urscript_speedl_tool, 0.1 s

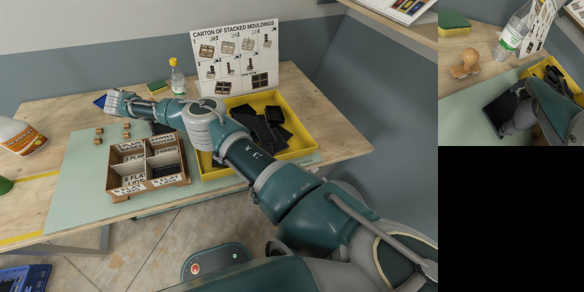R -236 548 481, 1 100 1, 74 -2 67, 55, tips 10 -2 125, 21 92 126, 6 44 74, -10 40 66, -22 39 60. Base. Camera 576, 0 83 56, 100 0 0

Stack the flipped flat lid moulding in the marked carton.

speedl(in_tool([0.004, 0.000, -0.010, 0.00, 0.00, 0.00]), a=5)
rq_move(90)
set_thumb([0.000, 0.000, 0.000])
set_index([0.000, 0.000, 0.000])
set_middle([0.000, 0.000, 0.000])
set_ring([0.000, 0.000, 0.000])
set_little([0.000, 0.000, 0.000])
set_base([0.000, 0.000, 0.00])
